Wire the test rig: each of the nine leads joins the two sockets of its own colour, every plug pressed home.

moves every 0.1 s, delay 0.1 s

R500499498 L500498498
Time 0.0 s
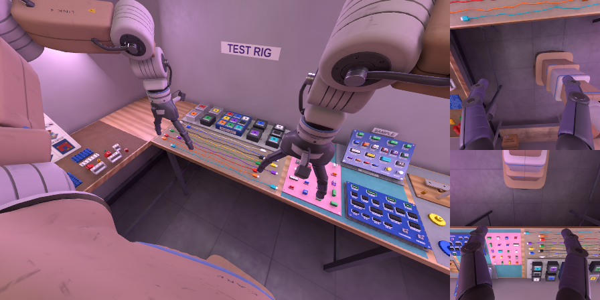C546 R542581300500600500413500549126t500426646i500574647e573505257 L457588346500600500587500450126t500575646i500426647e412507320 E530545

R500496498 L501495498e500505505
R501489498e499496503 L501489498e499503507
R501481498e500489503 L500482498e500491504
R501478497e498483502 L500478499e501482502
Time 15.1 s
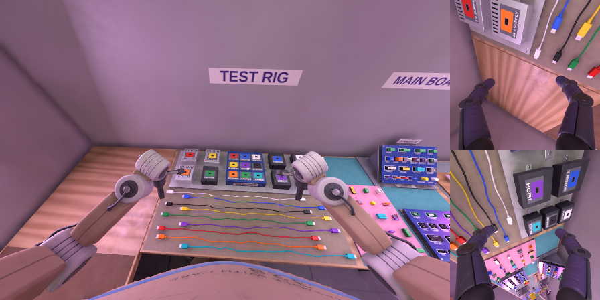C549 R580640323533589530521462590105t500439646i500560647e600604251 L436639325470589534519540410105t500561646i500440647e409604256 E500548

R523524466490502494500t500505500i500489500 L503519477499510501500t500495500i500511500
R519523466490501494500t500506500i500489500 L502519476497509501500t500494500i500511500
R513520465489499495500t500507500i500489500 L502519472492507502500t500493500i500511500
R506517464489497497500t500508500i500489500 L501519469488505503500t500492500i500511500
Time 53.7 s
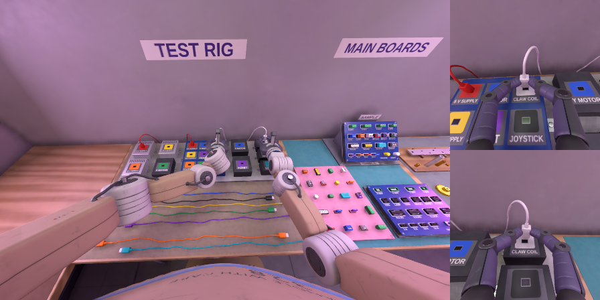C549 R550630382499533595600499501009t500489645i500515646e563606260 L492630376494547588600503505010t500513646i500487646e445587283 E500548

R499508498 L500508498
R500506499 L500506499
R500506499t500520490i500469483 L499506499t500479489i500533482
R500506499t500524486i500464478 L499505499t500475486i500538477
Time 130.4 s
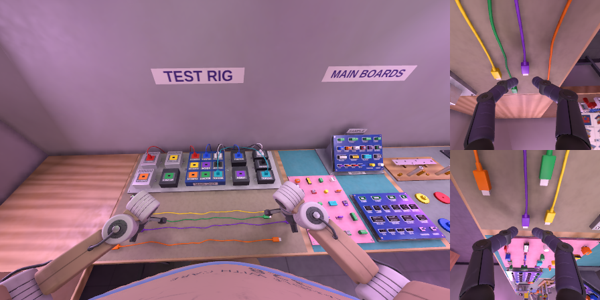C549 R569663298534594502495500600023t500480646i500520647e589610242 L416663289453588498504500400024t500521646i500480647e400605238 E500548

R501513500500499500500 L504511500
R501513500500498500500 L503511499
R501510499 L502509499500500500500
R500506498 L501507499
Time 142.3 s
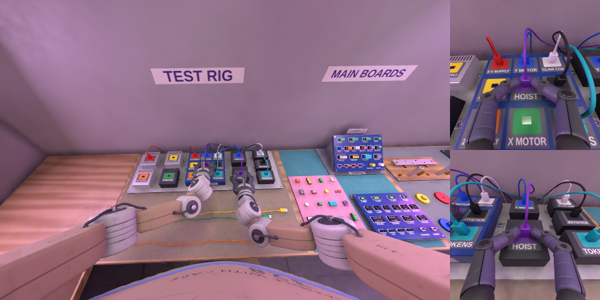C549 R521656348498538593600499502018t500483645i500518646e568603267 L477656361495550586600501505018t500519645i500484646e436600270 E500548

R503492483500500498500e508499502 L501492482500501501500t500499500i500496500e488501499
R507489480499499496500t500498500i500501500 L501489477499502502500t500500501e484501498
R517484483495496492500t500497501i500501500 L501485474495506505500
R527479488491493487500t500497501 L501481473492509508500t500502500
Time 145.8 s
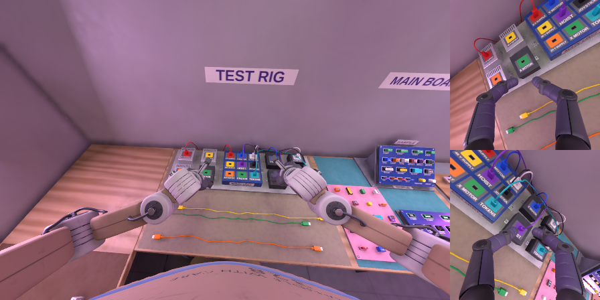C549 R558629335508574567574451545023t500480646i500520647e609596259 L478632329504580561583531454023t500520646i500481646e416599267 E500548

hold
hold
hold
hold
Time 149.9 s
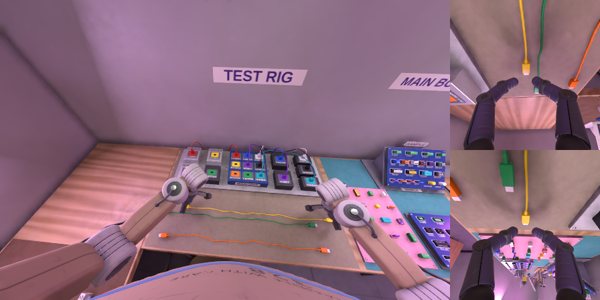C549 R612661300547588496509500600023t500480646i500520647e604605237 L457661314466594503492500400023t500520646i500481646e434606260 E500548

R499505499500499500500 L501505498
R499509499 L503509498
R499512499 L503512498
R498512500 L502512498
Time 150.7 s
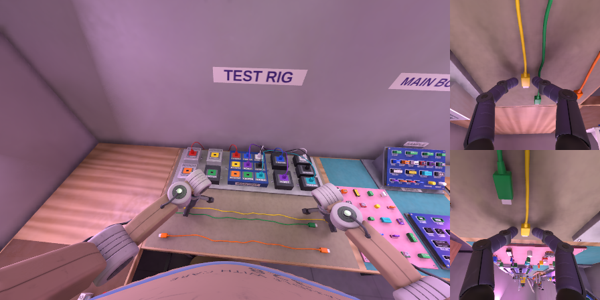C549 R612669300547588496508500600022t500480646i500519647e603605238 L459669313465594503491500400022t500519646i500481646e435606260 E500548

R499500499t500504500i500495500 Lt500495500i500504500
Rt500504500i500495500 Lt500495500i500504500
Rt500504500i500495500 Lt500495500i500504500
Rt500504501i500494500 Lt500497500i500501500
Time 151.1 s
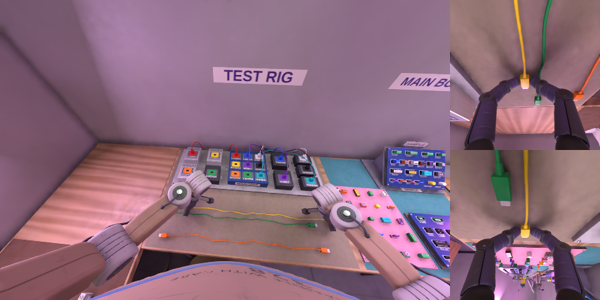C549 R612669300547588497508500600014t500485646i500516647e603605238 L459669313465594503491500400014t500515647i500485647e435606261 E500548

R499499498t500499500i500498499 L499499500500500500500t500484493i500522490
Rt500515493i500475488 Lt500470482i500541472
R500499498t500530482i500456470 L499498499500500499500t500466476i500547463
R500496499t500535477i500453463 L499495498t500472482i500541471
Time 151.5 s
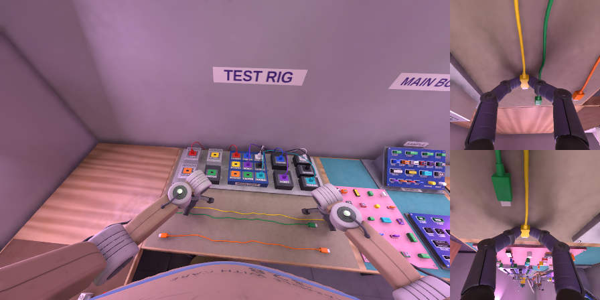C549 R612669300547588496508500600009t500487645i500513646e603605237 L459669313466594503491500400009t500512645i500486646e435606260 E500548

R499493499t500529482i500459472 L499493499t500478488i500535479
R499490499t500523487i500466479 L499491499t500484492i500528485
R499488499t500517492i500472486 L499489499
R499489499 L499490499
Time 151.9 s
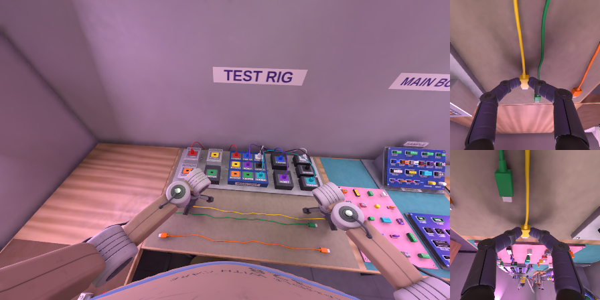C549 R612666300546588496508500600009t500488645i500513646e604605237 L459666313466594503491500400010t500513645i500486646e435606260 E500548

R500492499t500518491 L499492499
R500495499
R499497499
hold
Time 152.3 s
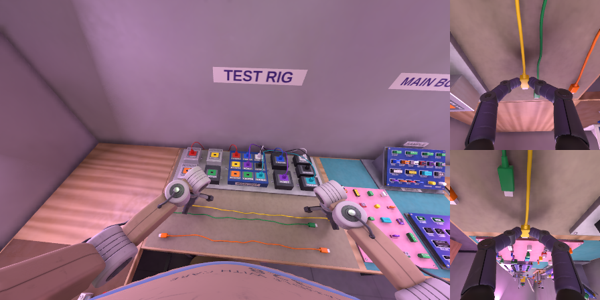C549 R612664300547588496508500600009t500487645i500513646e604605237 L459664313466594503491500400010t500513645i500486646e435606260 E500548

hold
hold
R500493505504501499500 L500493504503499500500
R501486512508502499500 L500486510507499499500
R501477521514502500500 L500478519513498498500
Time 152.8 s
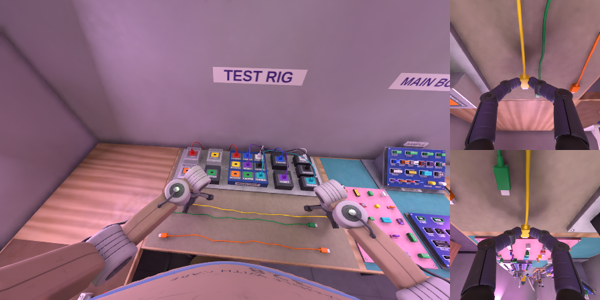C549 R612662303547588501509495599009t500487645i500513646e605604238 L459662316466594507492505400010t500513645i500486646e434606261 E500548

R501469529520503500500 L501470526518497497500
R502465533523504499500 L502466529520496497500
R503464535523504499500 L502465531521496497500
R502465537523503499500 L502466535521496496500
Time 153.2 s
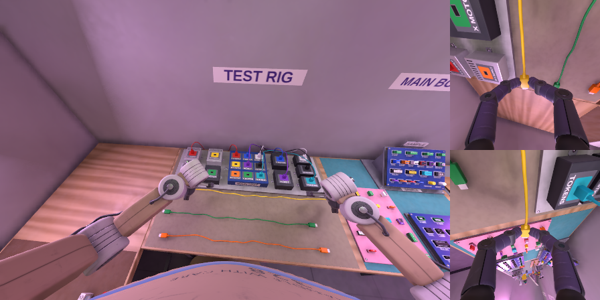C549 R613648318548584526514463592009t500487645i500513646e612600240 L461648329469589533498534406010t500513645i500486646e427602267 E500548

R499467540523502498500 L503468537520496495500
R497472542521501498500t500521489i500469483 L504472540519496494500
R496475544519500499500t500524486i500464478 L504476543518495493500
R495477545519499499500t500528483i500460473 L504477544518495492500t500481491i500531483
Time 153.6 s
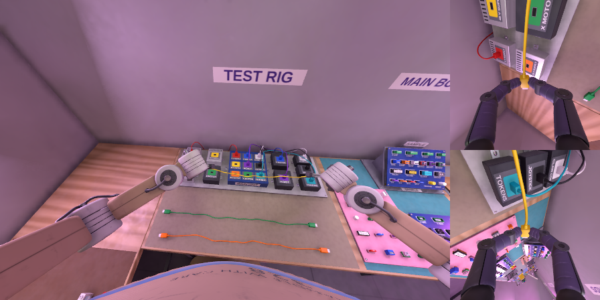C549 R612635337551570549515436576009t500487645i500513646e620590252 L463635348473579555508559420010t500513645i500486646e423595276 E500548

R495477546519499498500t500531480i500455467 L504477546519495492500t500477488i500536478
R495478545518499498500t500534477i500452461 L504478545518496492500t500473484i500540472
R494477546518499498500t500537473i500449455 L505478545518496492500t500469481i500544467
R494477545518499498500t500536474 L505479545518495492500t500466478i500547462
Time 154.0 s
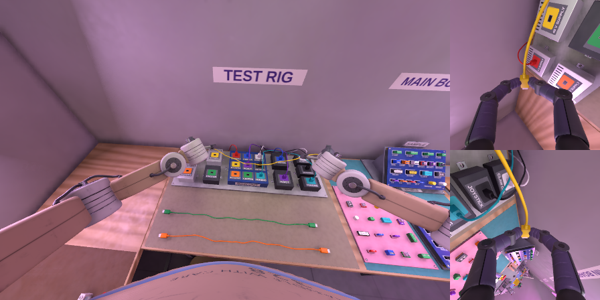C549 R611627355552555565513419558008t500488644i500513646e622581264 L464627366476566571520575437009t500512645i500487645e423588283 E500548

R494477545518499498500 L506478546519495491500t500464474i500550456
R493479544518499499500 L506479543518496491500
R490480541517500500500 L505480540517496492500
R480483530513502505500 L506484530514496491500t500465475
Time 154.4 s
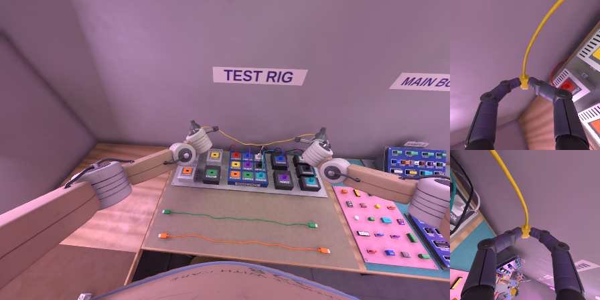C549 R608616378553532578511406531008t500489644i500514646e611576280 L467617389477546586535586463009t500512644i500487645e434579290 E500548

R469487519509504511500 L508488518511497490500
R457492506504506518500t500534477i500450459 L509493505508497490500
R450496497501508523500t500529482i500455467 L510497496504497490500e511499499
R448498493500508525500t500524486i500461475 L510499492503498490500t500469480i500547463
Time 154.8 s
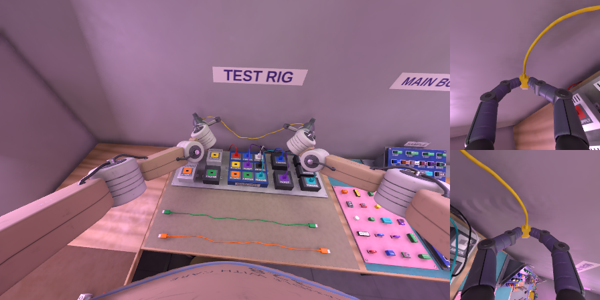C549 R592613383551539576537410521008t500489644i500514646e599579285 L472613394478539590550583476009t500512644i500487645e441577290 E500548

R446497493500508526500t500519490i500468482 L510499492503498489500t500474485i500541471
R447497493499509525500t500517492i500472485 L510499492503498489500t500479490i500535479
R447497493499509525500 L510498492503498489500t500484493i500528485
R446498493500508525500 L510498492503498489500
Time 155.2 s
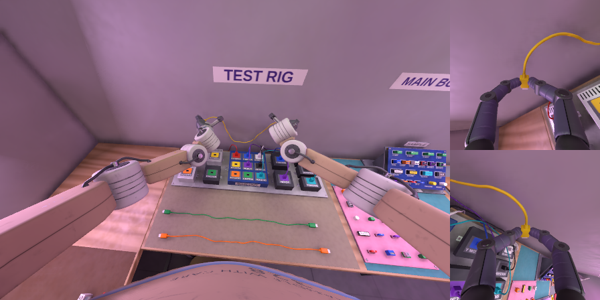C549 R571613381543556570568428516009t500487645i500514646e588582287 L476613392482538591562576481009t500513645i500487646e442579290 E500548

R450498492500508524500 L510498492503498489500
R452498489503507523500 L510498490503497486500
R454498487506505521500e480506495 L509499489503497483500
R457498483510504518500 L508498487503498479500
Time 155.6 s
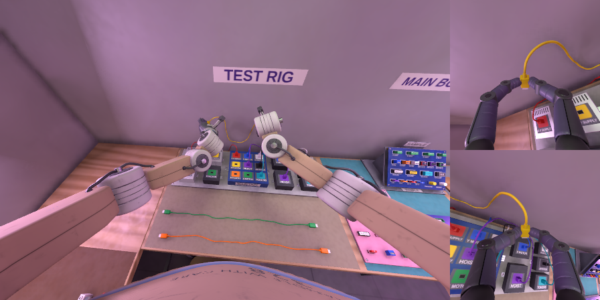C549 R546613376526568568592460505009t500487645i500513646e572586286 L482614388487537592579560487010t500513645i500487646e444582287 E500548

R459498480514504515500 L506499485503498476500
R460500479515503514500t500520490i500469483 L505499485504498474500
R460500479516503514500 L505499485504498474500t500478489i500533481e489516488
R462499480515503513500i500470483 L505498485503499476500t500474485i500538475
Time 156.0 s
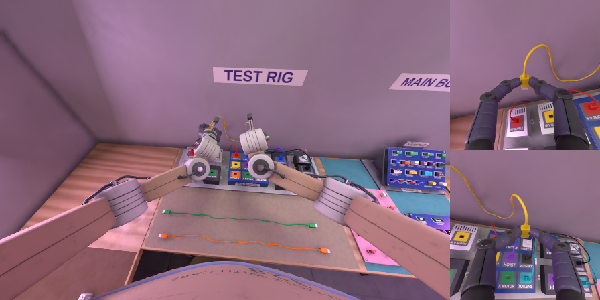C549 R530614369516558579598480495009t500487645i500513646e570588284 L485614383497536593595531491010t500513645i500487646e441588283 E500548

R464499482513503512500 L505499487503499478500t500479490i500531482
R473499487509502508500t500524487i500464478 L505499491502499485500t500483491i500527485
R482499492506501505500t500519491i500471484 L504499494501499491500t500483492
R492499496t500518491i500472485 L502498496501499496500
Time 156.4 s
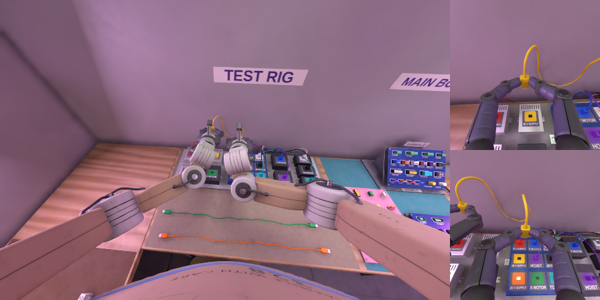C549 R516613363511545588599498489009t500487645i500513646e561589283 L487614379505533594600502494010t500513645i500487646e438594277 E500548

L501498498
hold
hold
hold
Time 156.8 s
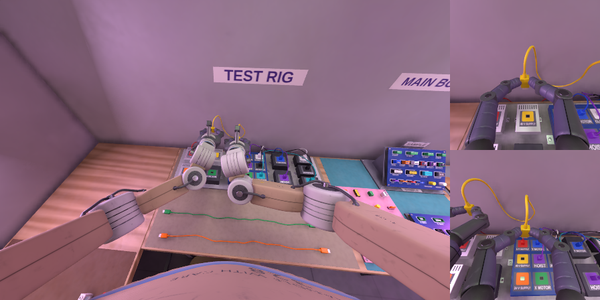C549 R515613363511545589599498489009t500487645i500513646e561589282 L487614378505532595600501494010t500513645i500487646e438594277 E500548

hold
L501498498
R501498498
L501498498
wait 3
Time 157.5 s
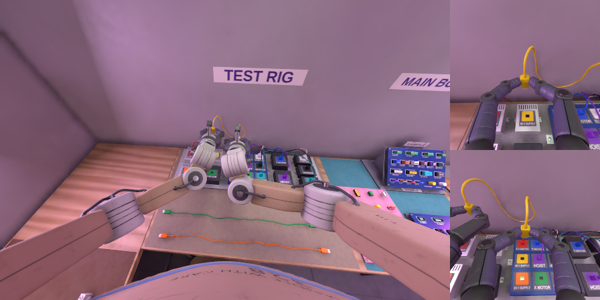C549 R516613363511545588599498489009t500487645i500513646e561589282 L488613378505532595600501494010t500513645i500487646e438594277 E500548

R500500498 L500500499
R500504498e501505501 L500504499e499504502
R500511498e501512502 L500511498e499512502
R501518498e501520500 L500518499e500519501
R501522499e500524498 L500523499e501521500
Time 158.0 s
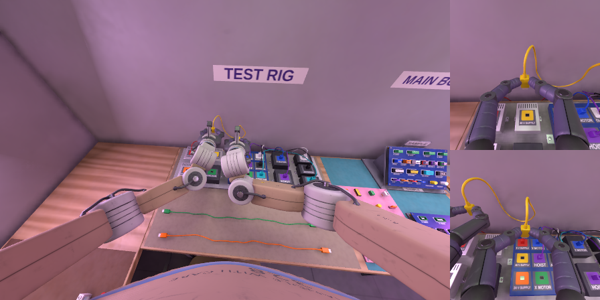C549 R515614363511545588599498489009t500487645i500513646e561590283 L488614378505532595600501494010t500513645i500487646e438595277 E500548

R500523499e500524498 L500523499e501522500
R500522498e499523499 L500522498e501522500
R500521498e500523499 L500522498e501522500
R500520498e500522499 L500520499e501521501
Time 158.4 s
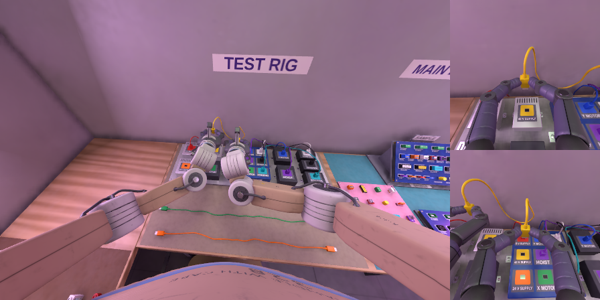C549 R516615363511545588599498489009t500487645i500513646e561591282 L488615378505532595600501494010t500513645i500487646e438596277 E500548

R501518498e500521500 L500518499e500520501
R500519498e500521500 L500519499e500520501
R500518499e500521501 L500518499e500520501
R500519499e500522500 L500519499e501521501
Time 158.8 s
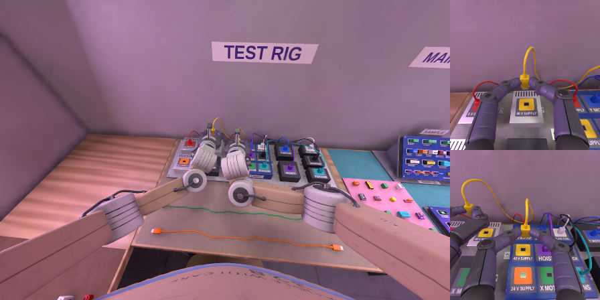C549 R516615362511545588599498489009t500487645i500513646e561591282 L488616377505532595600501494010t500513645i500487646e438596277 E500548

R500519498e500521500 L500519499e500521501
R500517498e500520501 L501518498e500520501
R501514498e500519503 L500515498e499520502
R501509499e500514504 L500508499e499516502
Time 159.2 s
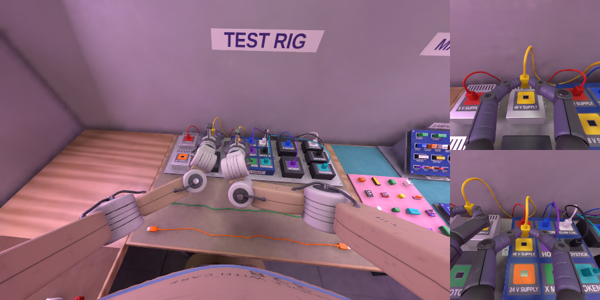C549 R515615361511545588599498489009t500487645i500513646e561590282 L488615377505532595600501494010t500513645i500487646e438596276 E500548

R500502499
hold
hold
hold
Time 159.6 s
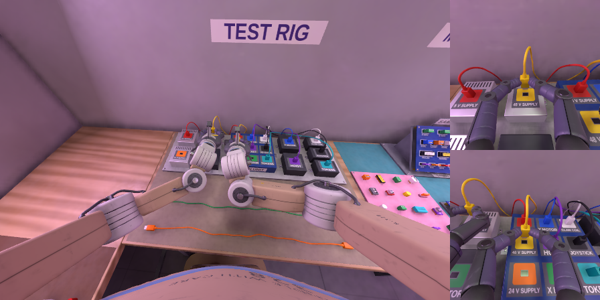C549 R515613361511545589599498489009t500487645i500513646e561588283 L488613377505532595600502494010t500513645i500487646e438594276 E500548

hold
R501502498500500501500 L499504499499501499500
R501506497 L499508499
R501508497 L499509499
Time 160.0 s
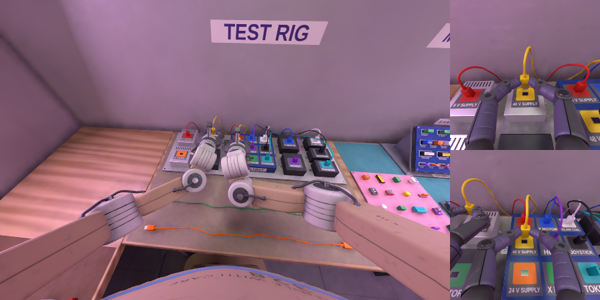C549 R516614361510546588599499489009t500487645i500513646e561589282 L488615377506533594600501494010t500513645i500487646e437595276 E500548

R500508498 L500509499
R500508498 L500508499
R500506499 L500507499
R501506499 L501506499
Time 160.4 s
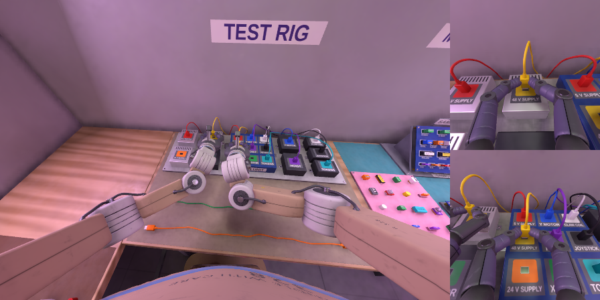C549 R516618361510545588599499489009t500487645i500513646e561591280 L487619377506533594600501493010t500513645i500487646e438596275 E500548

R500506498 L500507498499500500500t500480490i500530483
R501504498t500520490i500469483 L500506499t500476487i500535478
R501503500t500524487i500464478 Lt500472484i500540473
Rt500528484i500460473 Lt500469481i500544468
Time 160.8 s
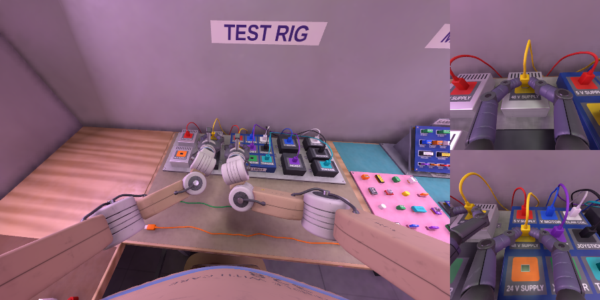C549 R516620362510545589599499489009t500487645i500513646e561592280 L488620377506533594600500493009t500513645i500487645e439596276 E500548

Rt500531480i500455467 Lt500466478i500547462
R501502500498500501500t500535475i500450458 L499504500498500500500t500463474i500550456
R501502502491500501500t500536474i500449456 L500504502491500501500
R501502503485500501500 L500504503485500502500t500464475
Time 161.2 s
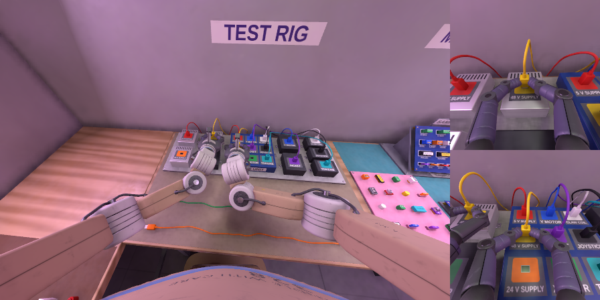C549 R516620362510546588599500489008t500488644i500513646e561592280 L488620378506533594600500493009t500512645i500487645e439596276 E500548

R501504500493500500500t500535475i500448455 L499505501493500501500
R501506497506500499500 L499508498505500500500
R501507495512500499500e502504497 L499510495511500499500e498506494
R501506496511500499500 L499510496511500500500t500464474i500550458
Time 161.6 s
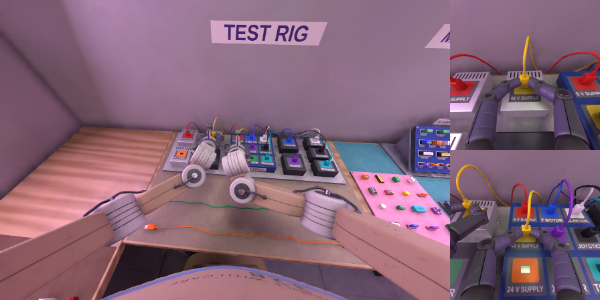C549 R516621362510551585599499489008t500489644i500514646e561592280 L488620378506539592600500493009t500512644i500487645e440595276 E500548

R501504498502500499500 L499508499501500501500
R501503500491500500500 L499506501490500501500
R501502502487499501500 L499506503487500502500
R501502502489499501500 L499504502489500502500
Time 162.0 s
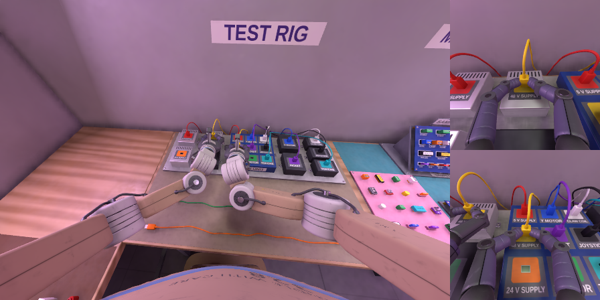C549 R516621362510550586599499489008t500489644i500514646e562592280 L488621378506538592600500493009t500512644i500487645e439595277 E500548

R501502499497500500500 L499504499497500501500
R501503497505500499500 L499505498505500500500
R501503497505500499500 L499505498505500500500
L499505498
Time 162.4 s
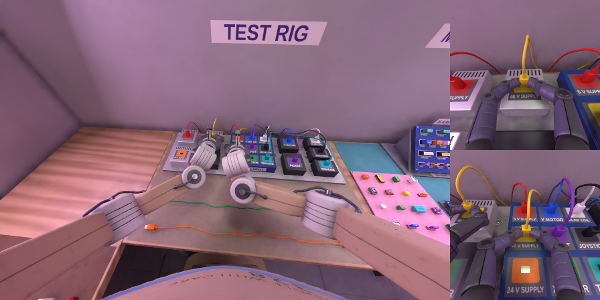C549 R516621362510552585599499489008t500489644i500514646e562592280 L488621378506539592600500493009t500512644i500487645e439595276 E500548

hold
hold
R501504499495500500500 L499506499494500501500
R501505500492500501500 L499506500491500501500
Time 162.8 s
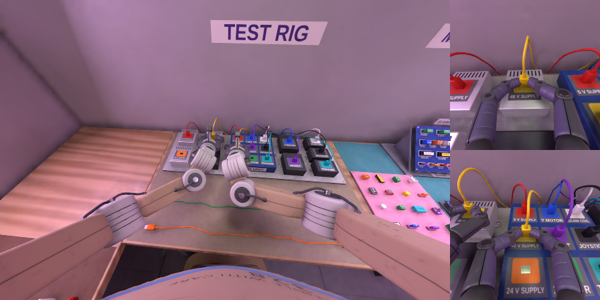C549 R516621362510550586599499489008t500489644i500514646e561592280 L488621378506538592600500493009t500512644i500487645e439595276 E500548

R501506499497500500500 L499507499497500501500
R501506498504500499500t500527484i500456470 L499508498504500500500t500472482i500542471e498502499
R501504497505500499500t500510496i500482493 L498505498504500500500t500490495i500517493
R501501498t500499500i500501500e503499502 L498502498t500501500i500500501
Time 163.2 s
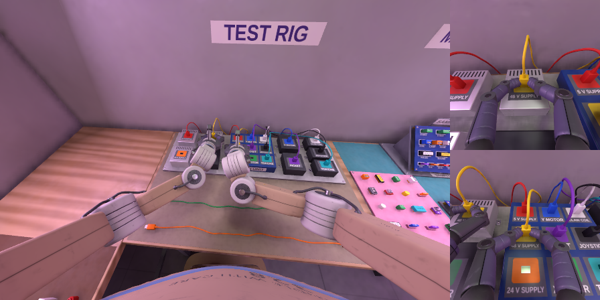C549 R515621363510550586599499489008t500489644i500514646e561592280 L488621378506538592600500493009t500512644i500487645e438595277 E500548

R501499498t500497500i500503500 L499500499t500502500i500497500
Rt500496500i500503500 L499499498t500502500i500497500
R501497495 L498497495
R500495490 L498496490
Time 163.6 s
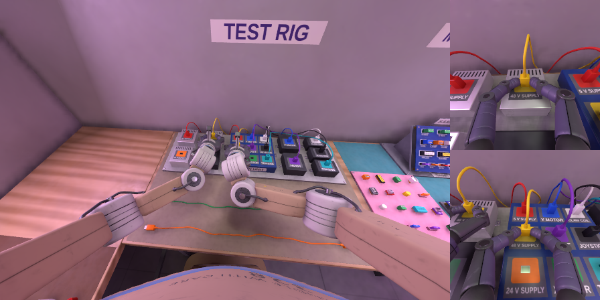C549 R516621361510550586599499489016t500484644i500517646e562591280 L487622377506539592600500493016t500516645i500484645e437595275 E500548

R499494485 L499494485501500500500i500499500
R498494482t500499501i500502500 L499494482i500499500
R498495484t500498501 L499496485t500502501i500498501
R499496489t500497501i500502500e499493506 L499496490501500500500t500503501i500498501
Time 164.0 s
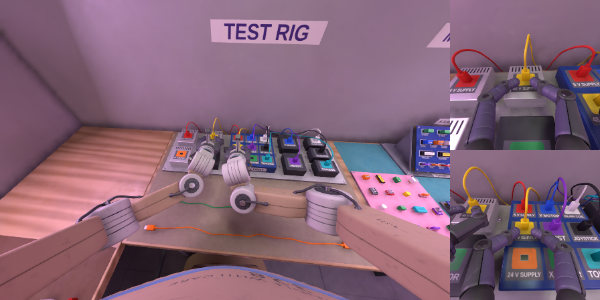C549 R515619355510550586599499489019t500483645i500518647e562590282 L487620371507538592600500493017t500516645i500483646e435597273 E500548

R500497494t500497501e501494505 L500497494t500504501i500498501
R501499497500501500500 Li500498500
hold
R500498498 Li500499500
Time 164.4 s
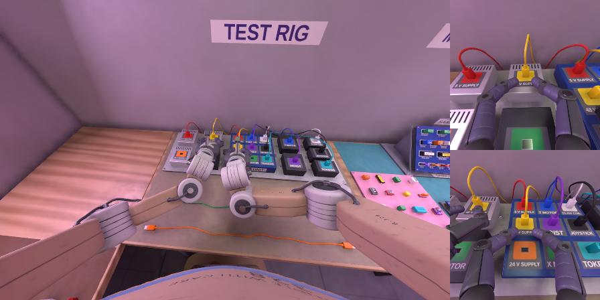C549 R515619354510550586599499489023t500480646i500520647e562588283 L487620369507537593600500493023t500520646i500481646e434598273 E500548

hold
hold
R500495498e504495502 L500495499e499496502
R500488498e507486505 L500488499e499489501
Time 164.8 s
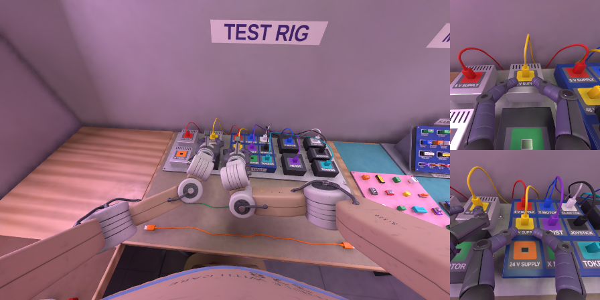C549 R515619354510550586599499489023t500480646i500520647e562588283 L487620369507537593600500493023t500520646i500480646e434598273 E500548

R501481499e508478505 L500482499e500482500
R501476498e508474504 L501477499e500479500
R500472497e506473505 L501472499e500478501
R500475497e504478501 L500474499e500479500
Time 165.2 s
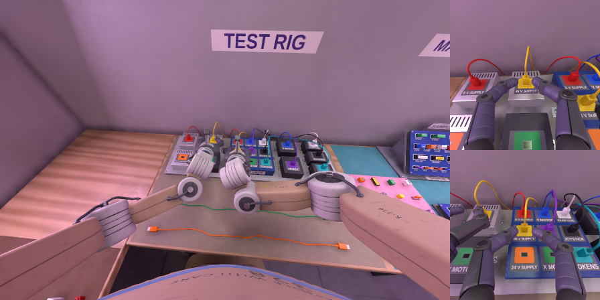C549 R515618354510550586599499489023t500480646i500520647e565583288 L487618370507537593600500493023t500520646i500480646e434597274 E500548

R501477498e502482497 L500478499e500479499
R500478498e501483497 L500479498e500479499
R500477498e501482497 L500477498e500479500
R500478498e501483497 L500479499e500480500
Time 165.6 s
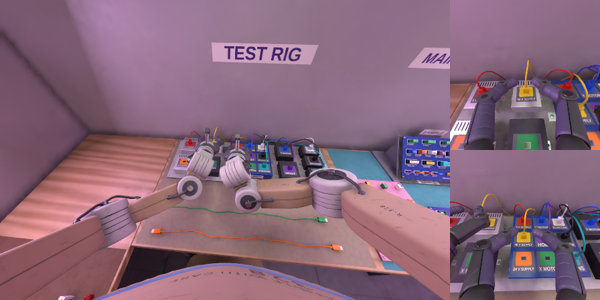C549 R515617355510550586599499489023t500480646i500520647e565584288 L487618370507537593600500493023t500520646i500480646e434598274 E500548

R500480498e501484497 L500480499e501481500
R500479498e501484497 L500480499e501480499
R501480498e501485496 L500480499e501480499
R500479498e501484496 L501479498e501480500
